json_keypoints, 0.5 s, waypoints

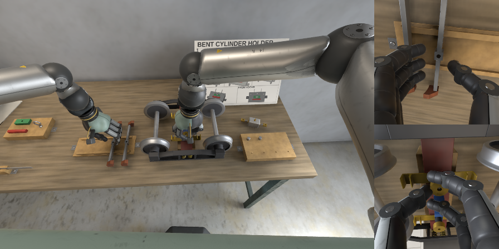R 498 10 114, 9 6 -99, -13 99 5, 18, tips 0 -14 143, 23 -3 142, 0 22 147, -23 -10 140. L 500 320 64, 1 -12 -99, -7 99 -12, 32, tips 0 25 145, 23 -24 146, 0 -24 147, -23 -24 146. Base. Head 1 54. Camera 129 2 682, 58 1 -81, 2 -100 0
{"right": {"points": [486.2, 2.7, 232.8, 500.0, -9.3, 112.6, 495.0, 28.8, 114.4], "thumb": [0.0, -14.2, 143.4], "index": [23.0, -3.3, 142.1], "middle": [0.0, 22.0, 147.0], "ring": [-23.0, -9.9, 139.5]}, "left": {"points": [499.0, 334.4, 182.8, 498.0, 346.1, 60.6, 501.6, 294.6, 66.6], "thumb": [0.0, 25.5, 144.6], "index": [23.0, -23.8, 146.2], "middle": [0.0, -24.1, 146.6], "ring": [-23.0, -23.7, 146.2]}, "base": [0.0, 0.0, 0.000], "head": [0.022, 0.943]}

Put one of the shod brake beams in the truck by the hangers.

{"right": {"points": [485.8, 8.4, 233.1, 496.9, 0.5, 113.3, 499.4, 23.6, 114.2], "thumb": [0.0, 11.0, 129.1], "index": [23.0, 1.5, 144.8], "middle": [0.0, -4.9, 136.0], "ring": [-23.0, -10.4, 139.3]}, "left": {"points": [498.9, 334.7, 182.0, 497.7, 346.5, 59.8, 501.4, 294.8, 65.9], "thumb": [0.0, 25.3, 144.7], "index": [23.0, -23.9, 146.2], "middle": [0.0, -24.0, 146.6], "ring": [-23.0, -23.9, 146.0]}, "base": [0.2, 0.1, 0.000], "head": [0.023, 0.943]}
